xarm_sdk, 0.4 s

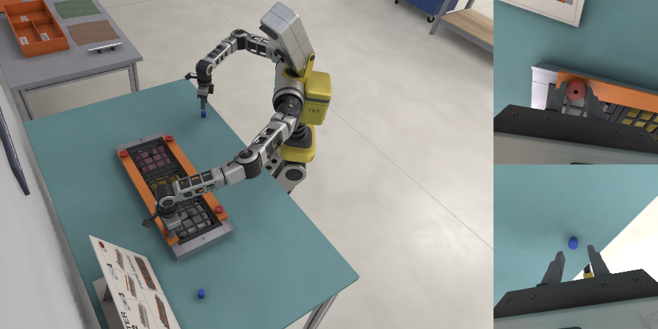R 433 -116 78, 0 0 -100, -1 -100 0, 44. L 425 629 73, 0 0 -100, 65 -76 0, 33. Base. Camera 178 1372 1267, 0 -69 -73, -99 -10 9
right.set_servo_cartesian([433.0, -116.3, 78.0, 179.9, 0.1, -0.5])
right.set_gripper_position(337)
left.set_servo_cartesian([425.4, 628.9, 73.5, 179.9, -0.2, 40.3])
left.set_gripper_position(254)
base.move(0.0, 0.0, 0.0)

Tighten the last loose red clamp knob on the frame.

right.set_servo_cartesian([432.9, -116.3, 78.0, 179.9, 0.1, -0.6])
left.set_servo_cartesian([424.8, 628.2, 72.5, 179.8, 0.2, 40.1])
left.set_gripper_position(355)
